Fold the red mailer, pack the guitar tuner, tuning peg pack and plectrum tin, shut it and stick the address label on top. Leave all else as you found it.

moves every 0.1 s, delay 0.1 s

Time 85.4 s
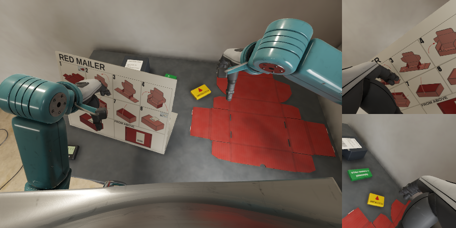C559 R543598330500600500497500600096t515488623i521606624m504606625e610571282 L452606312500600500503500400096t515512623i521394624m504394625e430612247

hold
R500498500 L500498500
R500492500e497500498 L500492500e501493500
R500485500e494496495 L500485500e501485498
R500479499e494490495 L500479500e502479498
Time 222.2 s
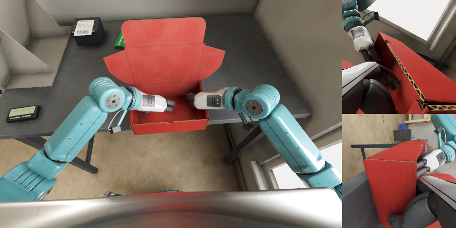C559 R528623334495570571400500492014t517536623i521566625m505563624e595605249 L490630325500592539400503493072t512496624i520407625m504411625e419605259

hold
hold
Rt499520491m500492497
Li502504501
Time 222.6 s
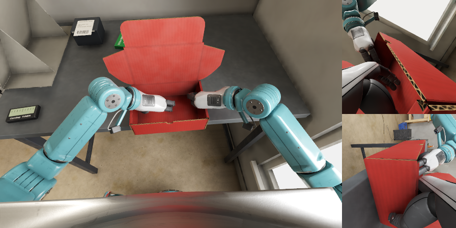C559 R529622334495570572400500493005t517539622i522558624m505559624e595605249 L489629325501592539400504493073t512497624i519408625m504411625e419605258

Rt498520492m500493498 Lt503497500
R498503500 Li502505501
R498513500t498520491i499488496
R498518499t499521490m500492497 Li502504501
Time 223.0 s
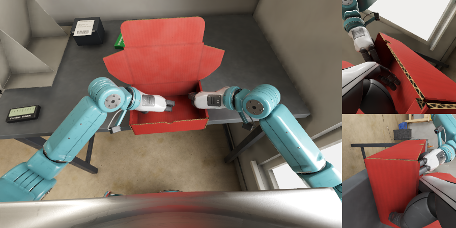C559 R528624335495569572400500493004t516539623i522558624m504558624e595605248 L489630326500592539400503493073t512497624i519408625m504411625e419605259

R498521499
R498522500498499499500 Lt503498501
R499521501t506522491i499487495
R499521501
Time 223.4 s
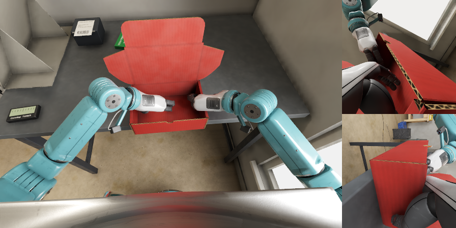C559 R528625335494568573400499493004t510538622i522556624m504557624e595606248 L489630326500592539400503493072t512497624i519408625m504411625e419605259

hold
Rt504512496i499494498m500497499 Lt504496500i502505500m500501500
Rt500501500i500501500m500501500 Lt504495500i502506500
Rt501500500 Lt504494501
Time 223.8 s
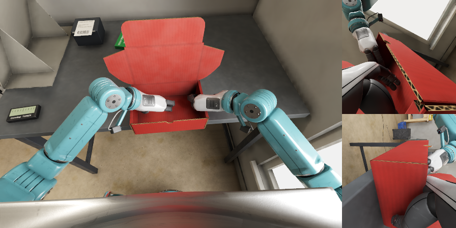C559 R528626334494569572400499493005t509536623i521556624m504557624e595606248 L489630326500592539400503493072t511496624i519407625m504411625e419605259

Rt501500500i500502500m500502500 Lt504496501i502506501
Rt501500499i500503500m500503500 Lt504497501i502506501
Rt502499499i500503500m500503500 Li502505501
Rm500503500 Lt504498501m500499500
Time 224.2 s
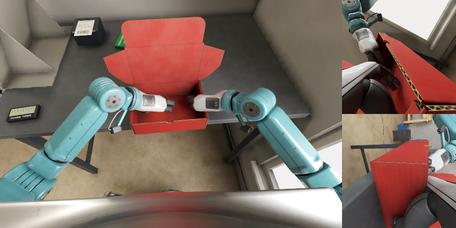C559 R528627334494571570400499492011t509533623i522559624m504560624e595606249 L489630326500592539400503493072t511496624i519407625m504412625e419605259

hold
Li502504501
R501516502t501501500 Li502505501
Lt504495500i502506501m500501500
Rt501502500 Lt504493500i502508501m500502500
R502510502t501501499i500501500m500501500 Lt504492500
R502499502 Lt504493501
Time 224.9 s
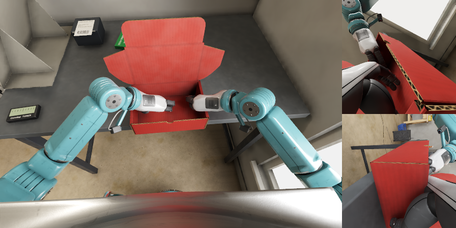C559 R528627334494571570400499492013t510533622i522560624m504562624e595605249 L489630326500592539400503493071t511496624i519407625m504412625e419605259

R501493502 Lt504495501i502507501
Rt500500501 Lt504496501i502506501m500499500
R500499500 Lt504497500i502505500
hold
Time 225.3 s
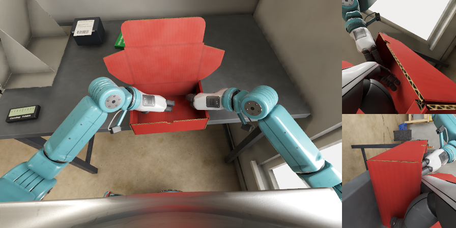C559 R528625334494570571400500492014t511533622i522561624m504563624e595605249 L489630325500592539400503493071t512496624i519407625m504412625e419605259

Rt502497501i500502501m500502501 Lm500499500
R501492498501500500500t503494501i500505501m500504501 Lt503498501i502504501
R502474493502500500500t503494501i500506501m500504501e503499500
R504461490500501502500t502493501i500507501m500505501e505497502
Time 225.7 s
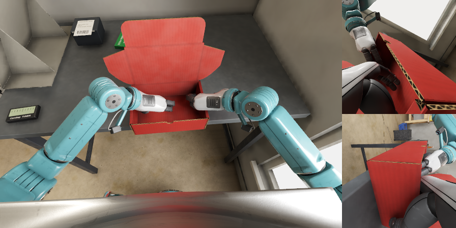C559 R528622333494569572400500492020t513529623i522564625m504565625e596605248 L489630325500592539400503493072t512497624i519407625m504411625e419605259

R507459491496502505500m500504501e508494505
R511464494492503508500e509492508
R513470498489504511500 Lt503497500i502505501
R514474501487504512500t501499500 Lt504496500
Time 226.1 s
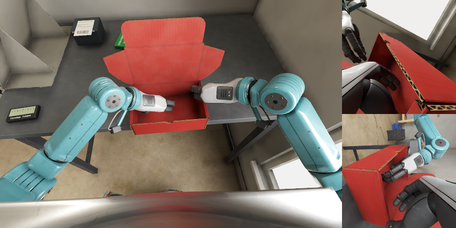C559 R532605329491573568400491496030t514524624i522569625m504569626e600602251 L489630326500592539400503493072t512496624i519407625m504411625e419605259

R515475502486504512500
R515476502485505512500i499501500m500501500
R515476502486505513500 Lt503497501
R514476502486505513500 Lt503498501
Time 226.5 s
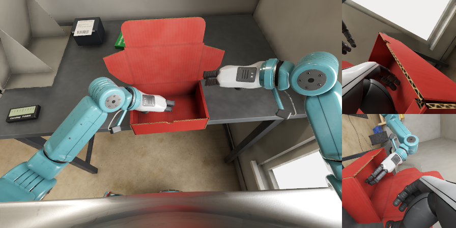C559 R538595328480583553404473506031t515524624i521570625m504570626e603598255 L489630326500592539400503493072t512496624i519407625m504411625e419605259

R515476502486505512500e503494509 Li502504501
R515476502486505512500
R514476502486504512500
R513478503486504512500t500499500 Lt503496500i502505500
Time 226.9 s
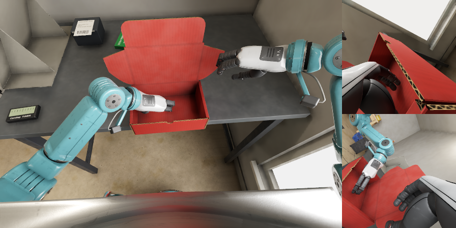C559 R544584328468587538411458519032t515524624i521570625m504571626e605596259 L489630326500592539400503493072t512496624i519407625m504411625e419605259

R510480505486505512500 Lt503495500i502506500m500501500
R507482506486505512500
R506483506486505512500
R504484507486505512500 Lt503496501i502505501m500499500
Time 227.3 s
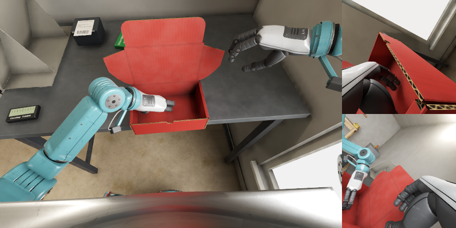C559 R547575328454586522421449534032t515523624i521570625m504571626e606593262 L489630326500592539400503493072t512497624i519407625m504412625e419605259

R501487509486504512500 Lt503497501
R498489511486504512500i500501500m500501500 Lt503498501
R495491512486505512500 Li502504501
R493492513486505512500
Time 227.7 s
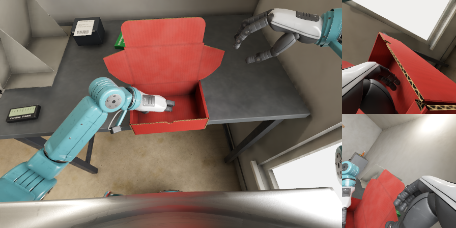C559 R547569331440580509434445550033t515523624i521571625m504571626e604592266 L489630326500592539400503493072t512497624i519407625m504411625e419605259

R493493513486505512500
R493493513486505512500
R492495514486505512500 Lt504497501i502505501
R490496515486505512500
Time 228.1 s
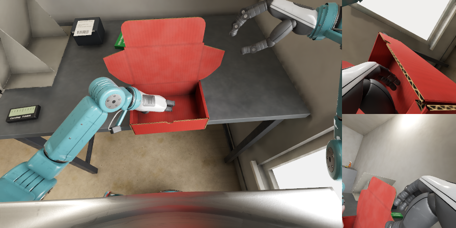C559 R543565336427568498448446566033t515523624i521571625m504571626e600593270 L489630326500592539400503493072t512497624i519407625m504411625e419605259

R489496515486505512500t500499500 Lt504496500
R489496515487505512500 Lt504494500i502506500m500501500
R488496514487504513500 Lt504492500i502508500m500502500
R488496514486504513500 Lt503493501i502507501
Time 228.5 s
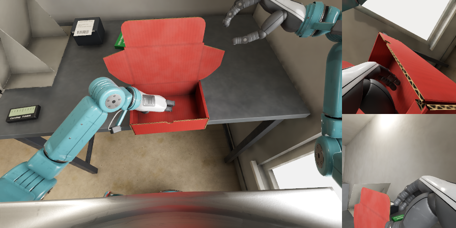C559 R538563341416553491462452579034t515522624i521571625m504571626e596594272 L489630326500592539400503493072t512496624i519407625m504411625e419605259

R488497514486505512500 Lt503495501i502507501m500501500
R485498514486505511500t500501500i500498500m500499500e483507504 Lt503496501i502506501m500499500
R479500512487504511500t501505499i500496499m501497499 Lt503497501i502505501
R471504507491503508500t500504501i500495500m500494500
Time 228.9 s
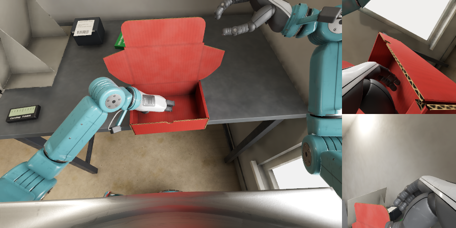C559 R532560346407535488475464590033t515523624i521570625m504571626e589597274 L489630326500592539400503493072t512497624i519407625m504412625e419605259

R466509501496502504500m500495500 Lt503498500i502504501m500499500
R472509498t500502500m500497500 Lt503496500i502505500
R485505500t500507498i500496499m500497499 Lt504494500i502506500m500501500
R496502501t500502500i500499500m501500500 Lt504495501i502506501m500501500
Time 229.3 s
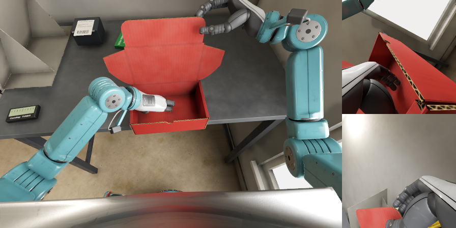C559 R520563346405529488479468592024t515527624i521566625m504566625e583600273 L489630325500592539400503493072t512496624i519407625m504411625e419605259

Rm500501500 Lt504496501i502506501
Rt500502501i500497501m500496501 Lt503497501i502505501m500499500
Rt500504500i500495500m500495500
Rt500505500i500494500m500495500 Lt503498500i502504501
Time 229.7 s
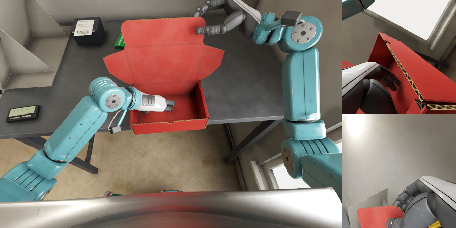C559 R520563346405529488479468592019t515530625i521564626m504564626e583600273 L489630325500592539400503493072t512496624i519407625m504412625e419605259

Rt500505500i500494500m500494500
Rt500504500i500494500m500495500
Rt500505500i500494500m500494500
Rt500505500i500493500m500494500
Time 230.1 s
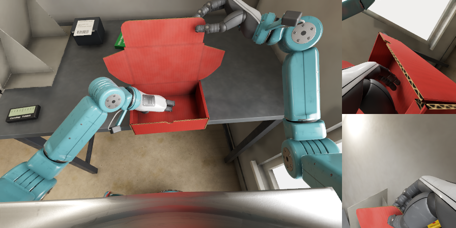C559 R520563346405529488479468592006t515535625i521557626m504557626e583600273 L489630325500592539400503493072t512497624i519407625m504411625e419605259

Rt500505500i500496500m500494500
Rt500505498i500495498m500499499
Rt501514495i499490495m500498498 Lt503498501
Rt502523490i499486493m500496496
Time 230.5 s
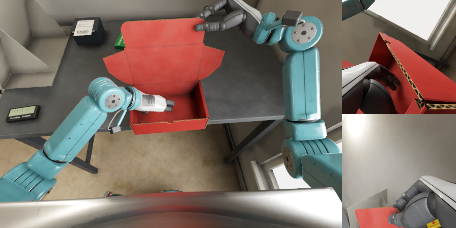C559 R520562346405529488479468592001t516536625i521553626m504552625e583600273 L489630326500592539400503493072t512497624i519407625m504411625e419605259

Rt502524489i499486492
R501501500504500500500t502524490i499482492m500495498
R501502496511499501500t501522491
R501504493517498501500t501521491 Lt504497500i502505500
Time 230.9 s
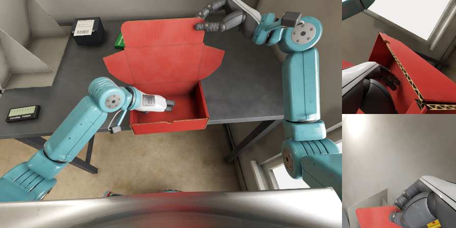C559 R520563346405529489479464591000t516540624i519555626m504550623e582601272 L489629325500592539400503493072t512496624i519407625m504411625e419605259

R502506492518498501500i501480492
R501507493518498500500
R501507493518498500500 Li502505501
R500507493519497501500t496521491i497481491m501499499 Lt503497501
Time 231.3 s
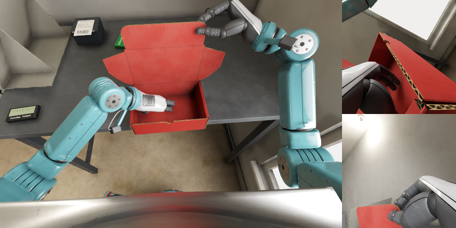C559 R520564342405530495477442578000t521540624i524555627m504547622e580604267 L489630326500592539400503493073t512497624i519407624m504411625e419605259

R500509493519497501500 Lt503498501i502504501
R500512493518497500500t493520491i497479490m500499499
R500515494518497499500t493516493i503478491m500496499e500503494
R500517495518497499500t491513494i503477490m500495498e503502495
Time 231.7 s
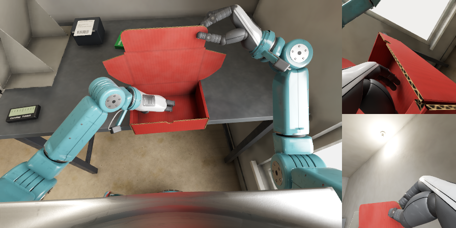C559 R521566339404529500476422558000t522545622i518557627m504548622e577606265 L489630326500592539400503493072t512496624i519407625m504411625e419605259

R500519495518497498500t489512494i501478491m500497498e502502496
R499520496518497498500t494514493m500499499e502501497
R499522497517497498500e502501497
R500522499517498496500 Li502504501
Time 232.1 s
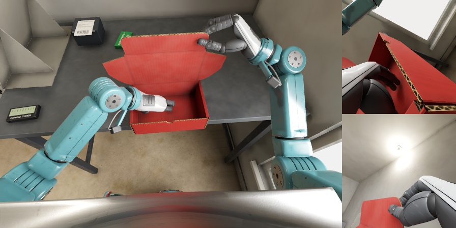C559 R521569336404529504474409534000t527553619i516559627m504547622e578607264 L489630326500592539400503493072t511496624i519407625m504411625e419605259

R499522503517500494500
R499522506516501492500t489502500i504477491
R499524508516501492500
R498526509516502492500
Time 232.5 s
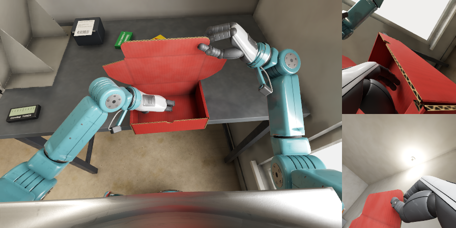C559 R521573336406533512468406510000t532563613i517560627m504546622e577606266 L489630326500592539400503493072t511496624i519407625m504411625e419605259

R497527509516502492500 Lt504498500
R496528509516503492500 Li502505501
R495528510517504494500e498501498 Lt504497501
R495527511517505496500e502501497
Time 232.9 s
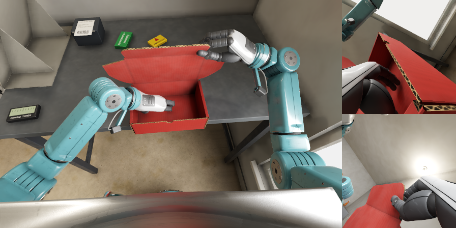C559 R521577338409535524461409487000t533564613i520564628m504546622e576605267 L489630326500592539400503493072t511496624i519407625m504411625e419605259

R494529511516505496500e501502496 Lt504498501i503504500
R493529512516506496500e499503496 Lt504497500
R493528512517506496500e500502497 Lt504494500i503506500m500501500
R493530512517506496500e499502498
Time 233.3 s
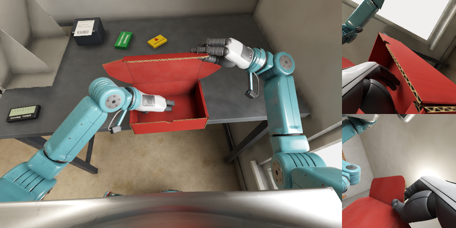C559 R522580341412526539460414467000t525560616i519573629m504546622e577606267 L489630326500592539400503493072t511497624i519407624m504411625e419605259

R492531512517506495500i500461488e495502498 Lt504495501
R491531511512505494500 Lt504496501i502505501
R499502504499500500500 L499502504499500500500t504497501m500499500
R499502504497499499500m501495498
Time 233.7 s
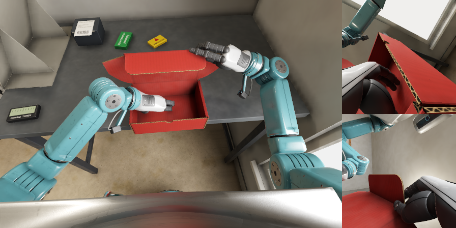C559 R522582343414515549460422452000t522561616i521578629m504550624e575606267 L489630326500592539400503493072t511497624i518407624m504412625e418605260

R498505505i497459488 Li502504501
Rt494504498
hold
R498510503t495504498i497470492 L499504501
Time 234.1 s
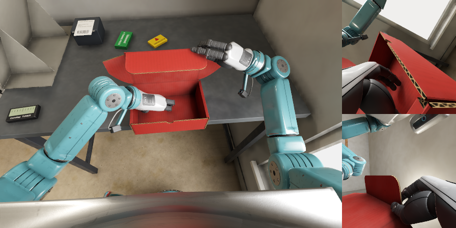C559 R522579342413514548462420454000t525556618i523571629m505546622e576606266 L489629326500592539400503492070t513496624i520411625m504411625e419605259

R498509503t497502499i498485497 L499508502t502499500
Rt500499500i500500499m500501500 L498514504498500501500
R499507502i501501500 L497515505i501500500
R499505503499500498500t500497501i501500500m500502500 L496516504498500502500
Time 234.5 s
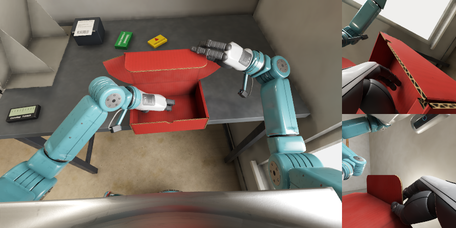C559 R522580343414515548461420454000t525557617i522575629m505546622e576606266 L489629327500592539400503493071t514497624i520412625m504411625e419605260

R498503502494499498500t499495502i501499500m500503500
R498501501487499498500i501497500m500501500
R499501501483498499500t496486504i501502498m500509501
R499500501482498500500t492471507i500502498m500513502
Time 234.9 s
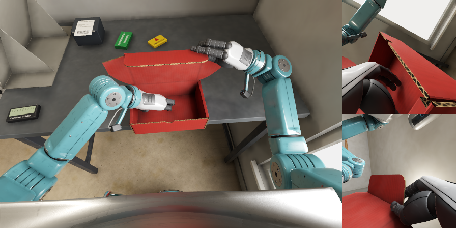C559 R522579342413522545460416463000t526555617i522576629m505548622e577606265 L489629327500592538400503493071t514497624i520411625m504411625e419605260

R499499501481498499500t489466506i499502496m500517502
R500499501481498499500t487468504i499491496m500510502e513497498
R500500502481498500500t487472502i500488496m500508502
R500500502481498500500t489475499i500492496m500507501 Lt501499500
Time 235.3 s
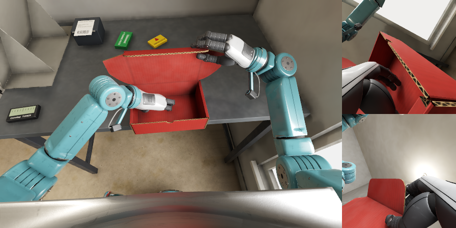C559 R522578341412532535461409485031t518524623i521575625m505565624e582605265 L489629327500592538400503493070t514497624i520411625m504411625e419605260

R501500502481498500500t491481498i500493497
R501500502481498500500t495490498i500500499 L497515504
R500499501481498500500t503507501i500504502
R500498501482499500500t506511502i500506503
